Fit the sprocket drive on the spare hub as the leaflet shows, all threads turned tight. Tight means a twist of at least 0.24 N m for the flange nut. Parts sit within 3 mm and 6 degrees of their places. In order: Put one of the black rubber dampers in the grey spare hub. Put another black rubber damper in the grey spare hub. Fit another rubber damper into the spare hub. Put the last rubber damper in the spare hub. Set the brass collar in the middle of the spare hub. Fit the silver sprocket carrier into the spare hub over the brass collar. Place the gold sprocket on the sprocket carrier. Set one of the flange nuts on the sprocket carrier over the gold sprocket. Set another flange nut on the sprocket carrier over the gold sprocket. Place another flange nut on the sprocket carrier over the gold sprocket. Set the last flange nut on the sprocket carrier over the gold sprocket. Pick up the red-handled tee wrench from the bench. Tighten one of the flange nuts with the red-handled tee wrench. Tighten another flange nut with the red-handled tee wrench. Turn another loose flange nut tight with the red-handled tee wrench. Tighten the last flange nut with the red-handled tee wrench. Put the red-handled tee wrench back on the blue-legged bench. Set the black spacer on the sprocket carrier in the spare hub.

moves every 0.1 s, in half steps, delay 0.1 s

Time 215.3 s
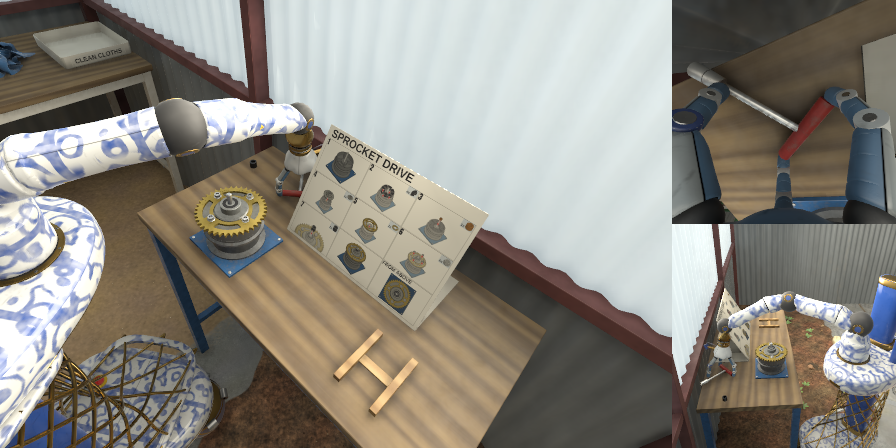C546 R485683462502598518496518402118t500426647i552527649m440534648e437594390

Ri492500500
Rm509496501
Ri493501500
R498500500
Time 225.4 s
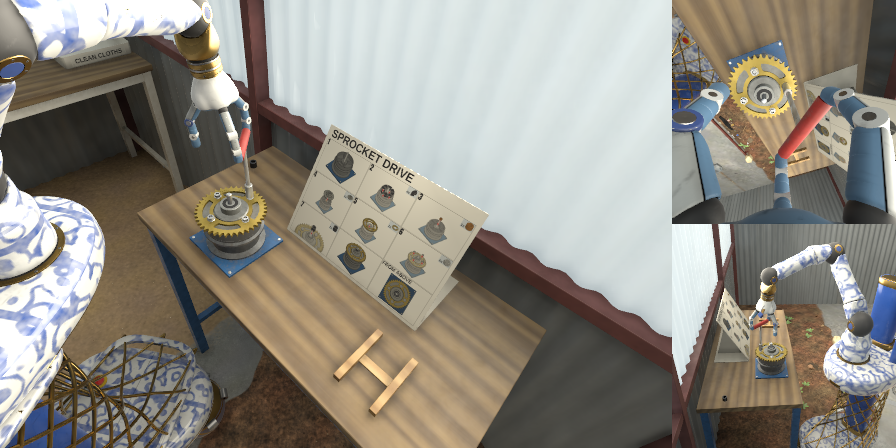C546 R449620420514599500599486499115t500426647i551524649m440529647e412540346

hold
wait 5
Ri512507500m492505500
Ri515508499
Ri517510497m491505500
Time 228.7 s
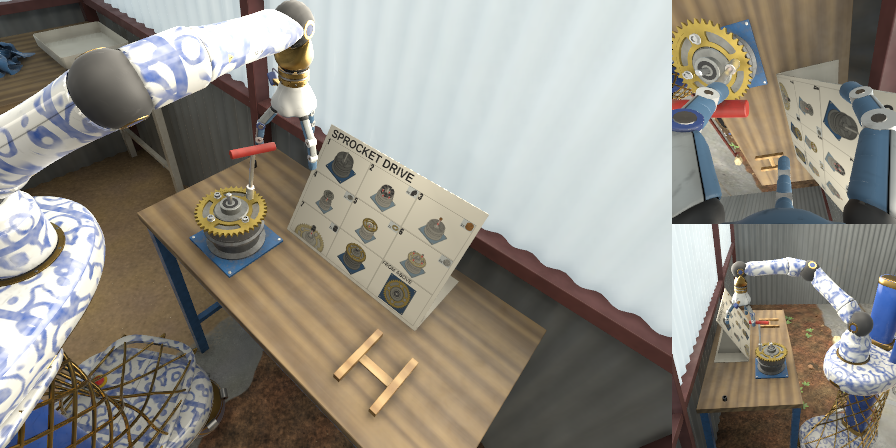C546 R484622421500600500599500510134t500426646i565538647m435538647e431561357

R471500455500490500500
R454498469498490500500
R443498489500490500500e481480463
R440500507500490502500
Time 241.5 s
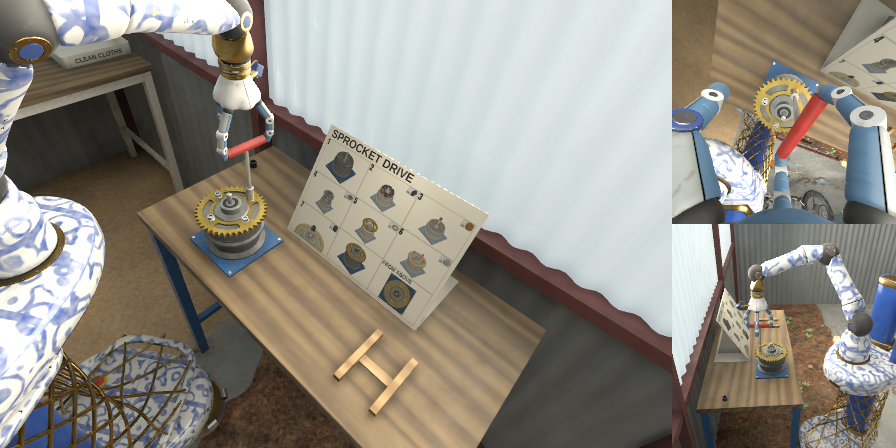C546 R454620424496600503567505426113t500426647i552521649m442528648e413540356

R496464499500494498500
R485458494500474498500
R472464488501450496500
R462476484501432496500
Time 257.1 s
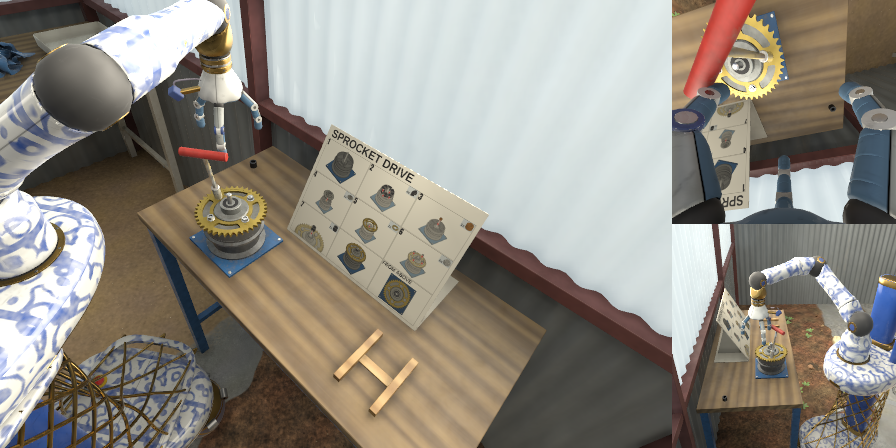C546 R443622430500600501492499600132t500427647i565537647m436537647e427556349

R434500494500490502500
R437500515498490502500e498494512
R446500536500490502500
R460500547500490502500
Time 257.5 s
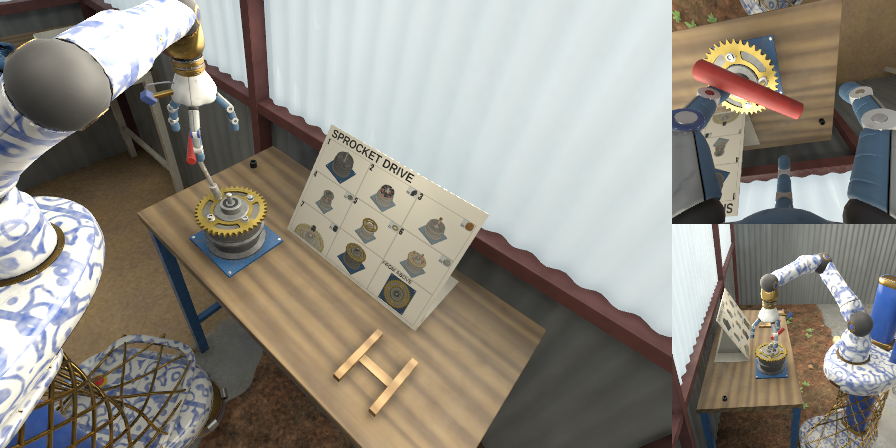C546 R430623430500600500485500599132t500427647i565537647m436537647e426554350

R477500543500492500500
R493498529500494500500
R508496499
R521494467
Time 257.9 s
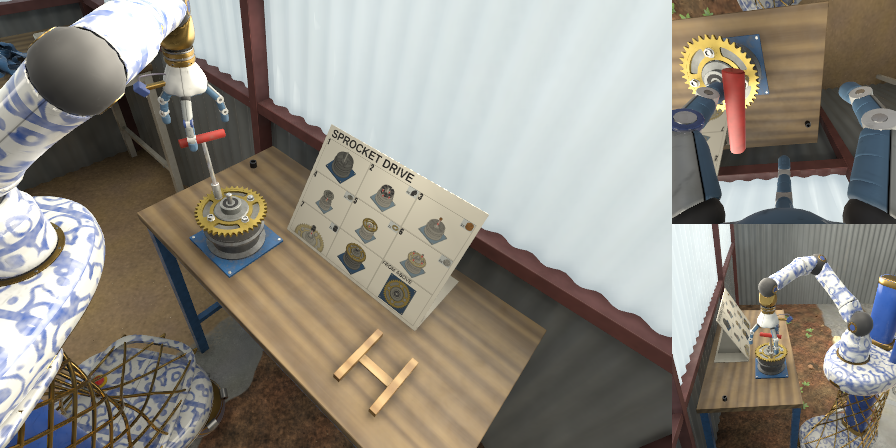C546 R426622438500600500479500598133t500426646i565537647m436537647e427554355

R538492449
R548492449
R540496462e502512464
R522498473
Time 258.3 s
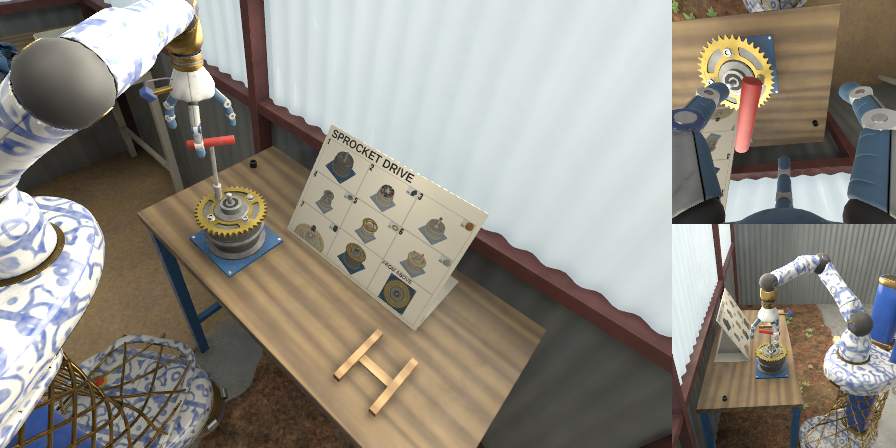C546 R434621428500600501479499598133t500426646i565537647m436537647e426556346

R508498487
hold
hold
hold
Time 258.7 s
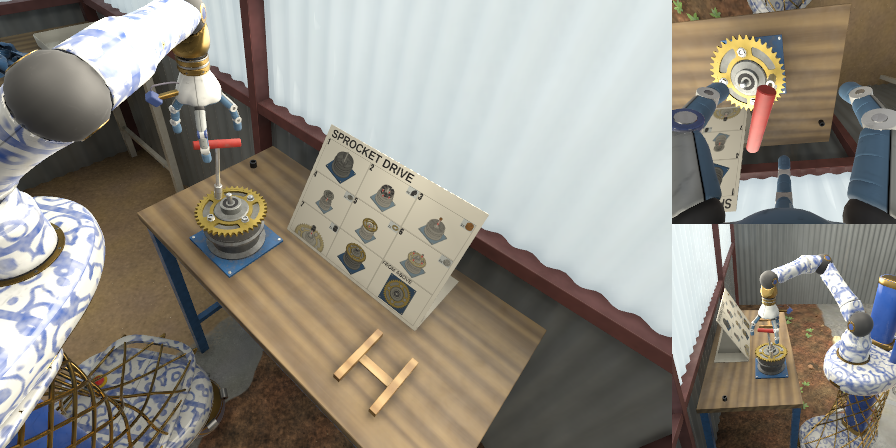C546 R436621426500600501479499598133t500426646i565537647m436537647e426556344

hold
R509500491499494504500
R521500483497486508500
R532500475496478514500
R537500469494472515500
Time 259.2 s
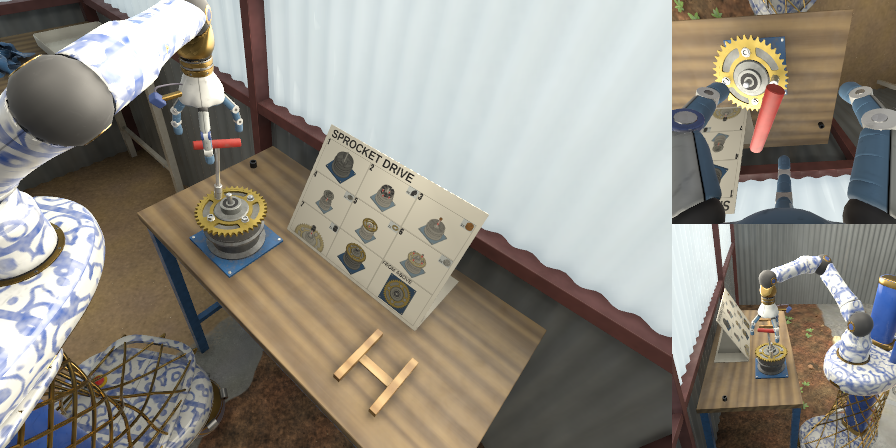C546 R439621423496600499472500596133t500426646i565537647m436537647e428559343

R534500465496476512500
R528498466497486508500
R519498471497494504500
R512500478
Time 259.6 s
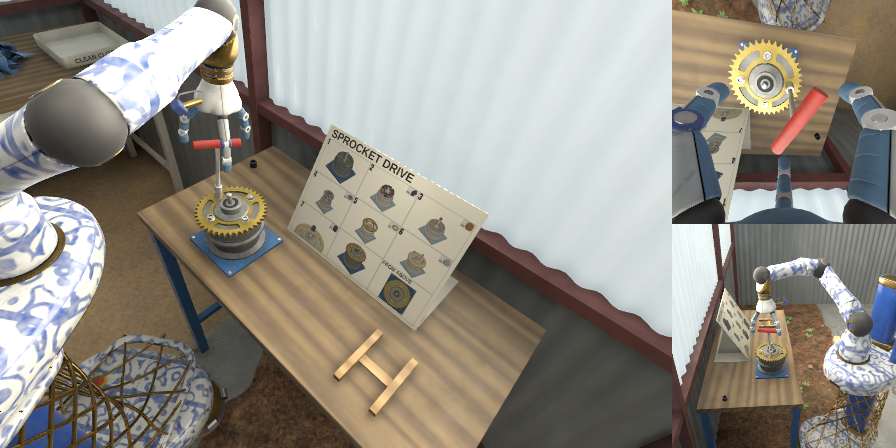C546 R445621416488599495459499591133t500426646i565537647m436537647e430563341

R506500487
hold
R500500500
hold
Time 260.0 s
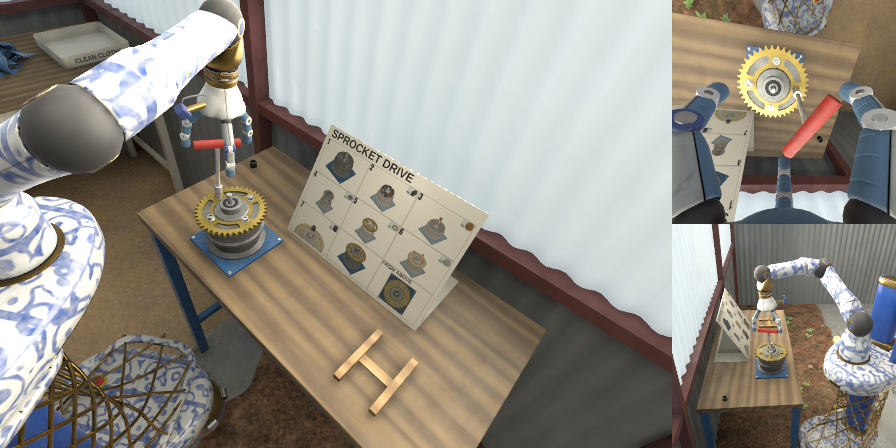C546 R446621414488599495459500591133t500426646i565537647m436537647e429563339

Ri491495500m508495500
Ri478487503m521488503
Ri473485503m525485503
Ri473485500m526485500
Ri471489499m528488499
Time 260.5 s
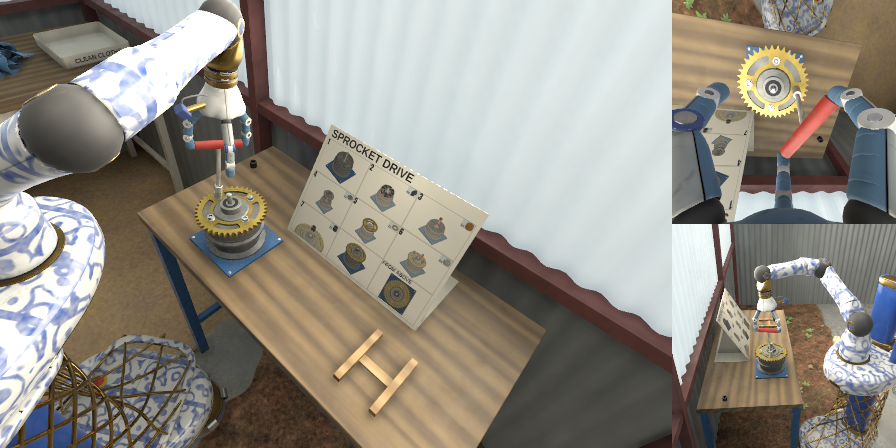C546 R446621414488599495459500591115t500426647i555527649m444528649e429563339

Ri472493499m529492499
Ri472496499m528496500
hold
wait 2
R486500498500506490500
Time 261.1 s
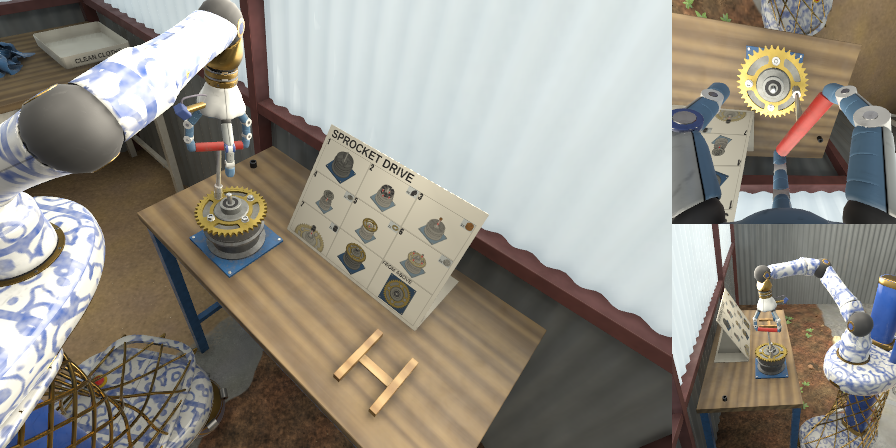C546 R446621414488599495459500591113t500426647i555524649m445525649e429563339

R472498498499516482500
R460496496497538479500e470460485
R460498498497560481500e463452492
R467498501498576490500e463450502
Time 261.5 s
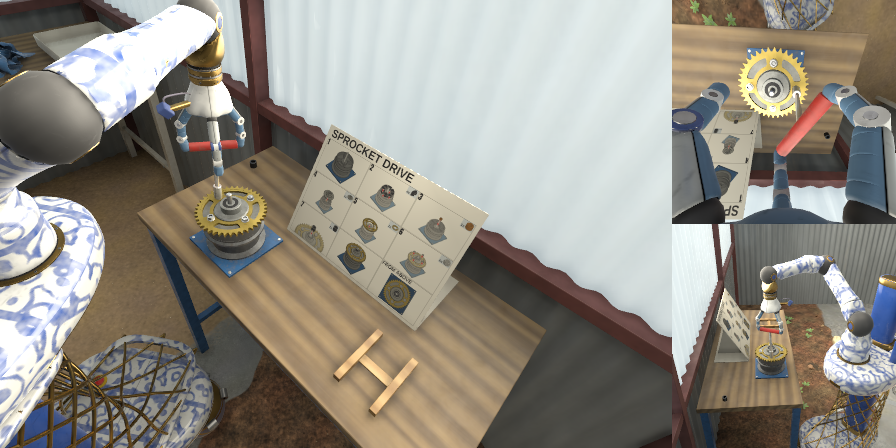C546 R440620413499600495478505597113t500426647i555524649m445525649e423555336

R475498502499582496500e468458511
R483500505500584500500
R485498508500586502500
R486498512500586502500
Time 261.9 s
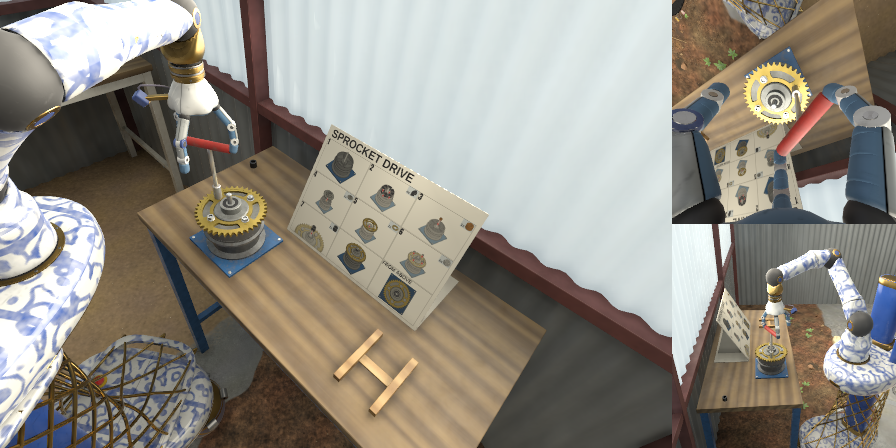C546 R435620414500600494537505593113t500426647i555524649m445525649e416546339

R488500514500586502500e472468522
R490500515500584500500e474472522
R491498517500586500500
R493500519502586502500
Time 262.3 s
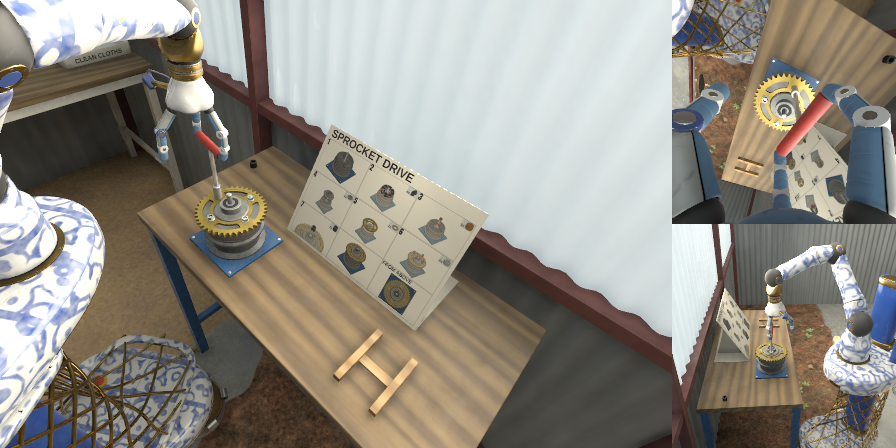C546 R433620417497600495585505553113t500426647i554524649m444525649e410539345

R497500520502586502500
R501498518502584500500
R503500521502586500500
R507500519502586500500
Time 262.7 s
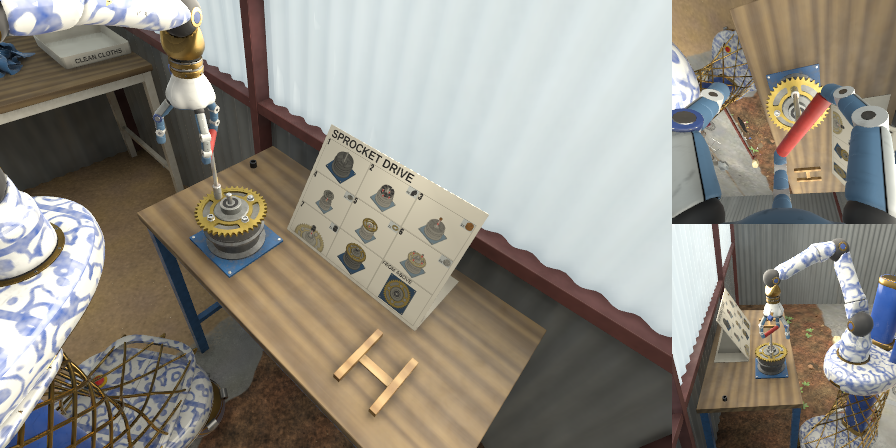C546 R432620420495600498600505493113t500426647i553522649m443526649e404533351

R509498518502582500500
R508498513502562500500
R507500507502538498500
R504500503502518498500
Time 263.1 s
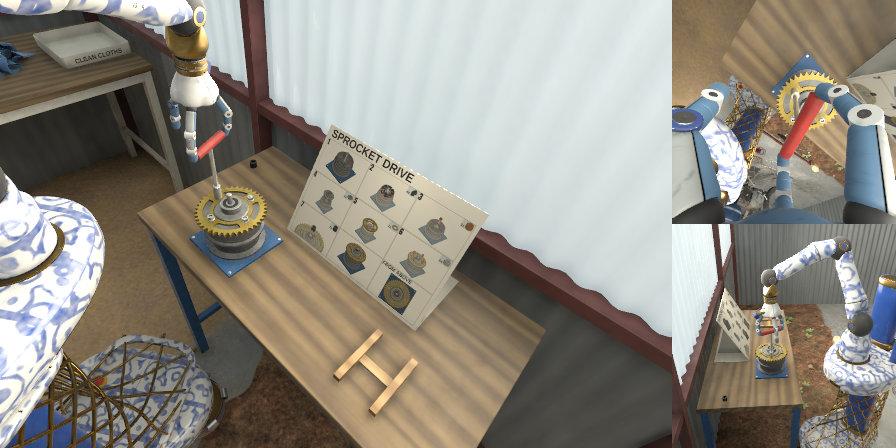C546 R433620423494600501583505445113t500426647i550516649m442534649e400531356

hold
hold
R499500496502470498500
R493498491502444498500e516512476
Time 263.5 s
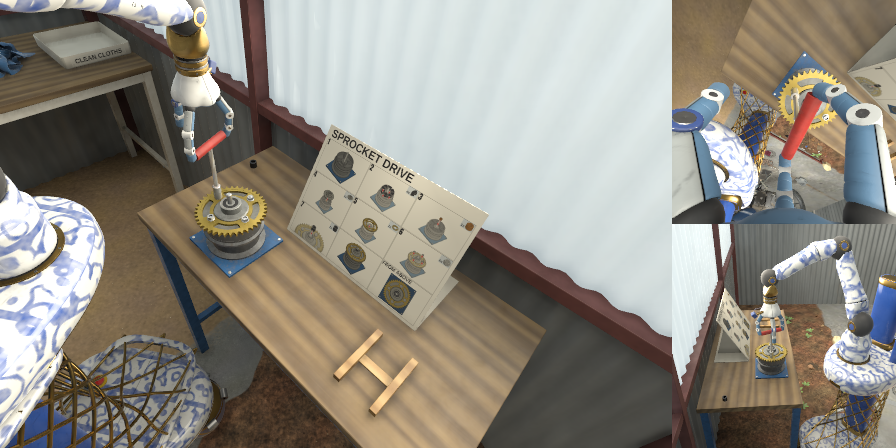C546 R434620424494600501582505443113t500426647i550515649m442535648e401531355

R495498491502456500500e514510478
hold
hold
hold
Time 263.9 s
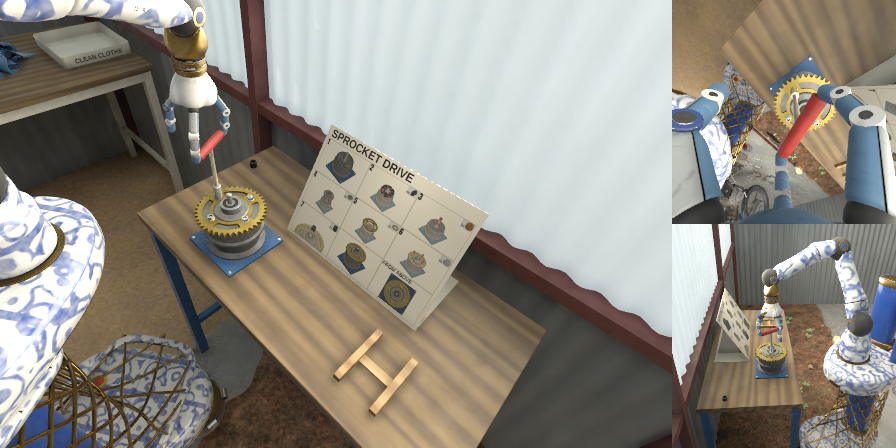C546 R433620422494600500594506465113t500426647i551520649m441529649e403532353

R500484500
R498468498502498498500
R497460477500492498500
R499460453501486496500
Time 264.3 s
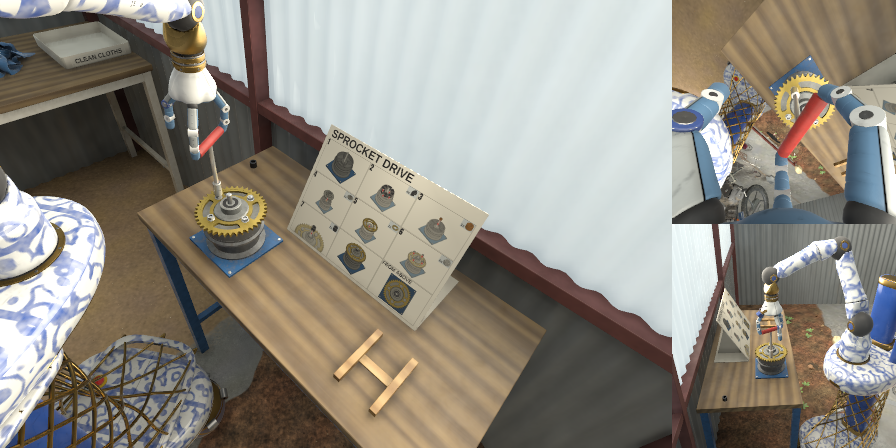C546 R433616422494600501594506467113t500426647i552521649m442528649e399531351

R499468427501480496500
R497482413499474494500e453490438
R496498420497476495500
R499512439499482496500
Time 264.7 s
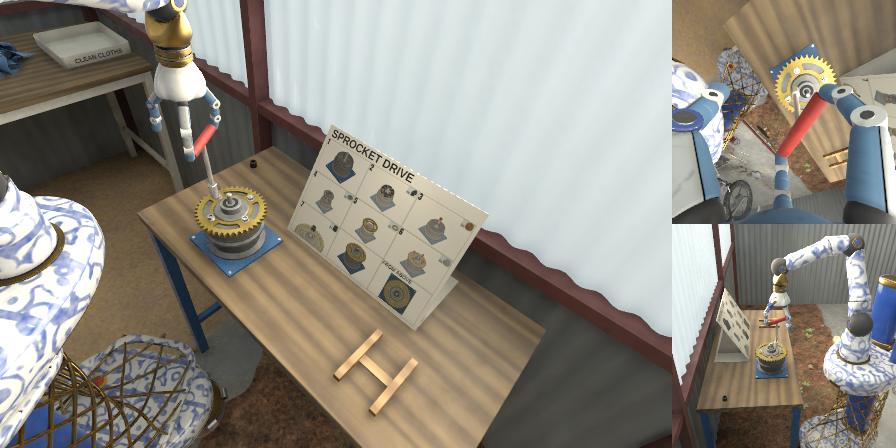C546 R432611406498600500598502482113t500426647i552521649m442528649e389528339

R501522468498490498500
R500522488
R500514500
hold
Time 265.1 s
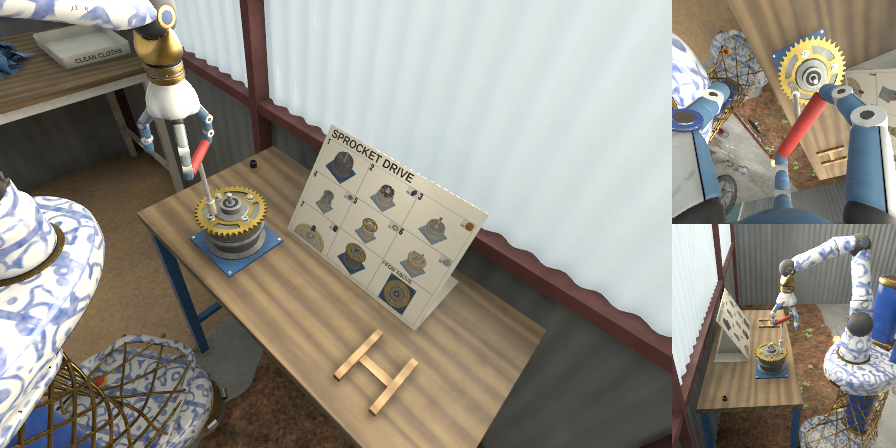C546 R432615400499600499599501488113t500426647i552521649m442528649e389529336

hold
hold
hold
hold
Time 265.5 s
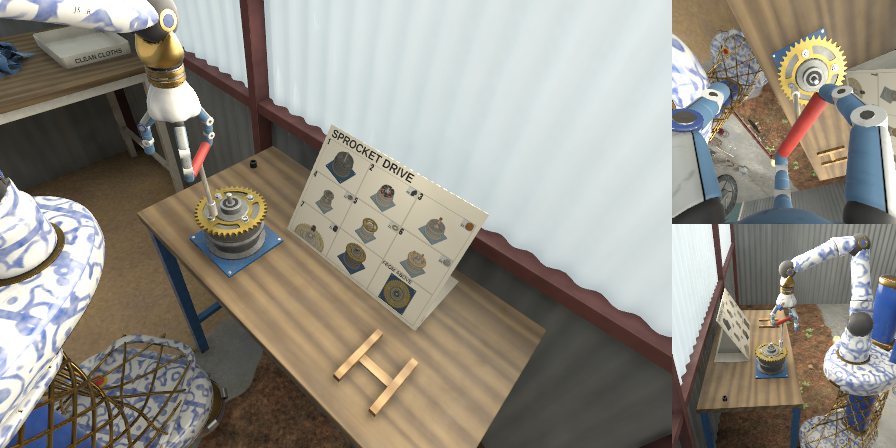C546 R432615400499600499599501488113t500426647i552521649m442528649e389529336

hold
hold
hold
R498504502501500504500
R496510501501502508500
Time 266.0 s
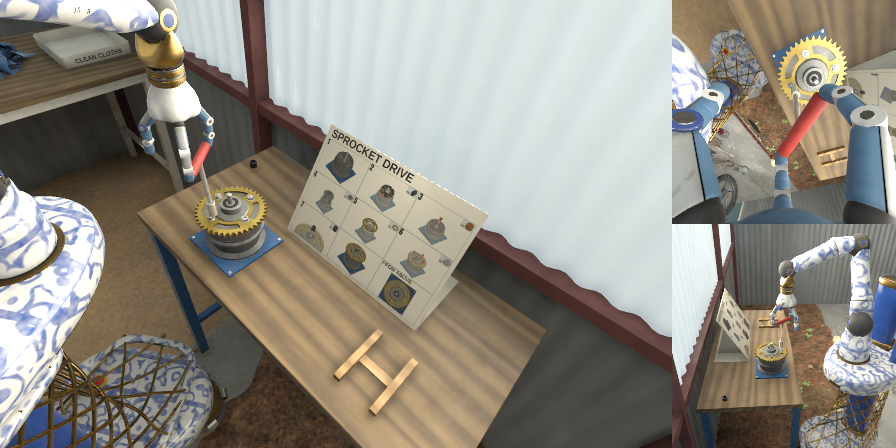C546 R432615400498600499599502488113t500426647i552521649m442528649e389529336

R498508502501502508500
hold
hold
hold
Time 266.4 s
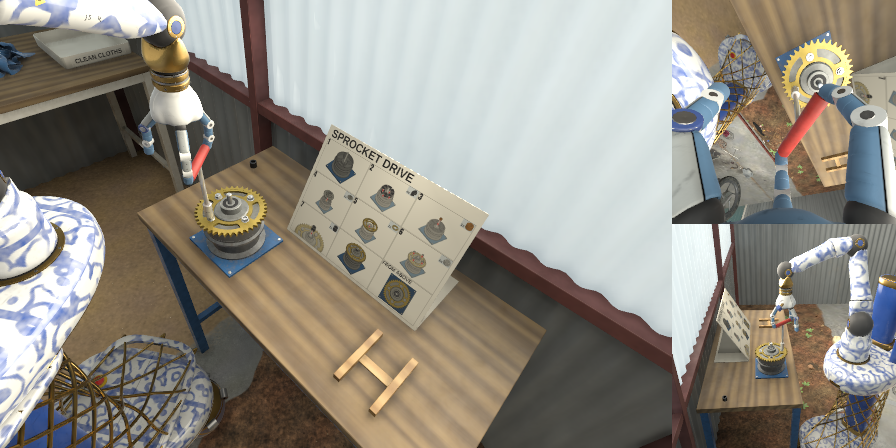C546 R432617401494600500599506487113t500426647i552521649m442528649e391530336

hold
hold
hold
hold
hold
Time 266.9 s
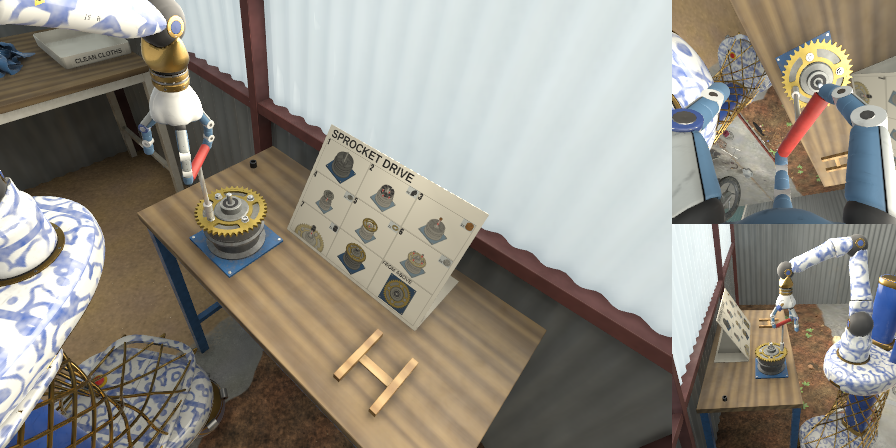C546 R432617401494600500599506487113t500426647i552521649m442528649e391530336

hold
R500498498
R500500498
R500502500500498498500
R500502498500490498500
R499500496500486500500
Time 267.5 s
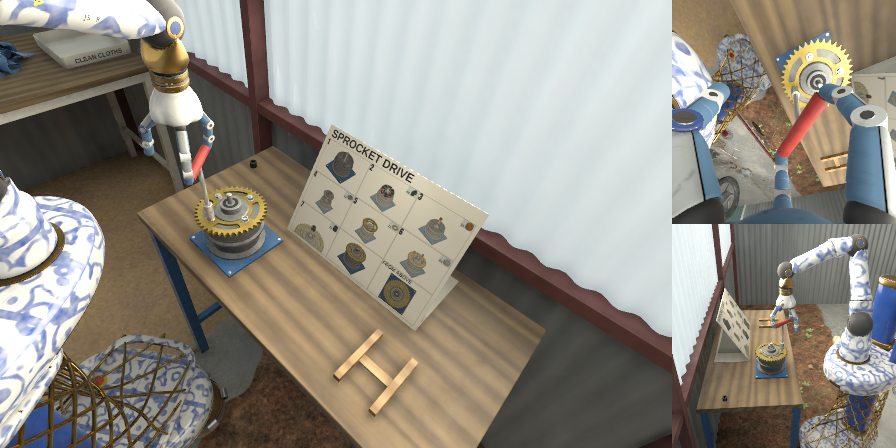C546 R432617400495600500599505490113t500426647i552521649m442528649e391530336

R500500500500506500500
R503500507500526500500
R501500504500506500500e504502503
R498500498500480500500e514510486
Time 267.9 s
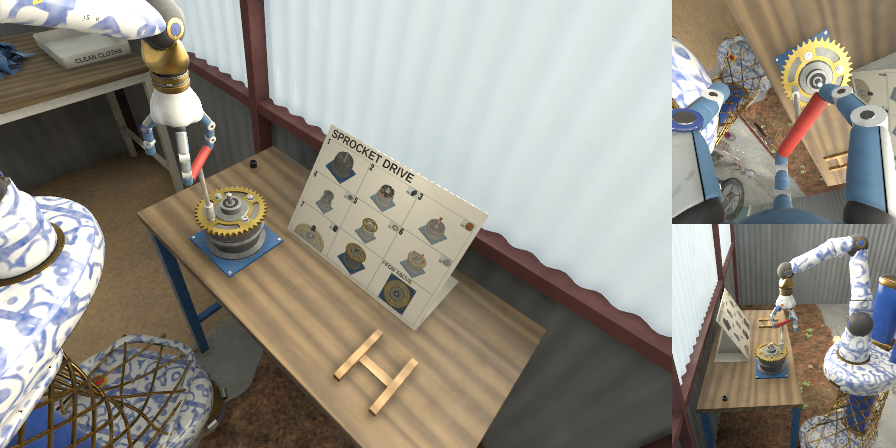C546 R432617401495600500599505485113t500426647i552521649m442528649e391530337

R498500498500494500500
R499500504500520500500
R498500502500506500500
R499500494500480500500
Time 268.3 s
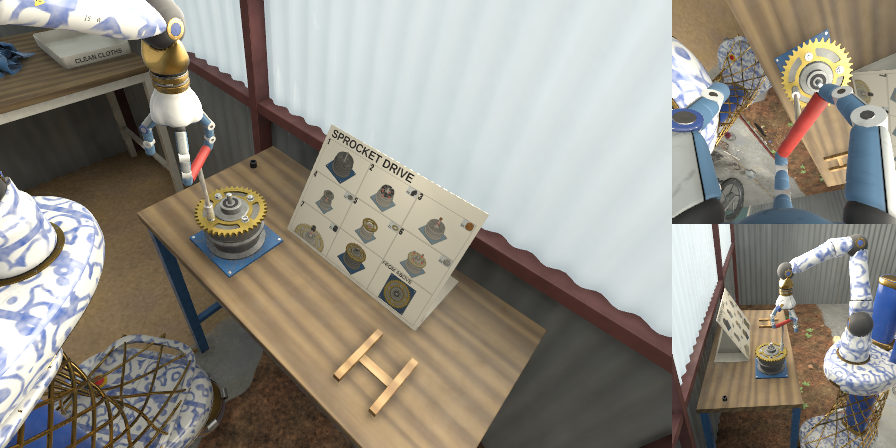C546 R431617401495600500599505484113t500426647i552521649m442528649e391530337

R501500496500494500500
R504500503500520500500
R502500502500506500500
R498500498500478500500e512510486
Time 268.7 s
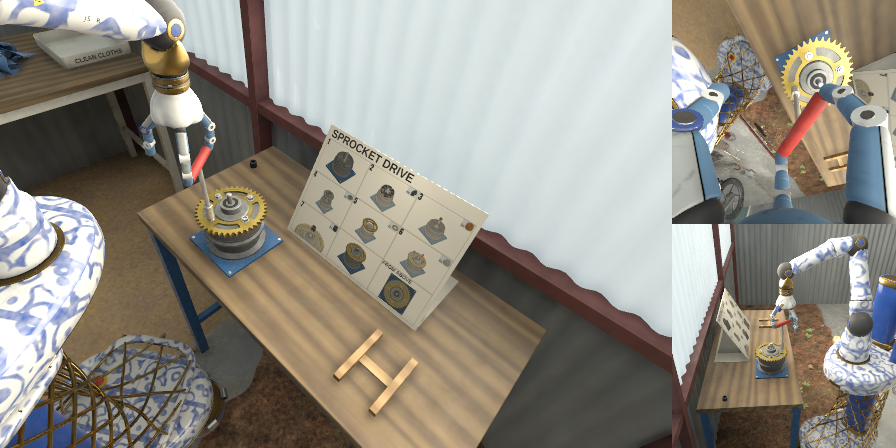C546 R432618401495600500599505485113t500426647i552521649m443528649e391530337

R498500498500484500500
R500500502500506500500
R499500504500512500500
hold
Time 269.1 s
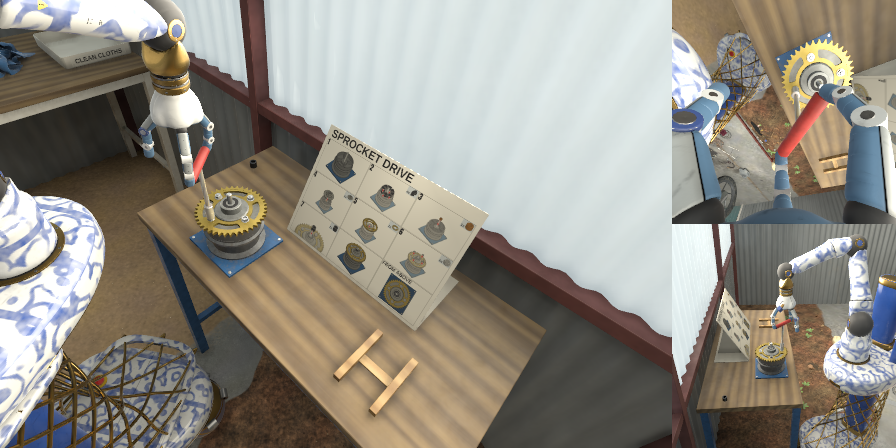C546 R432618400494600500599506487113t500426647i552521649m443528649e392530336

hold
hold
hold
R500502500
R500506500
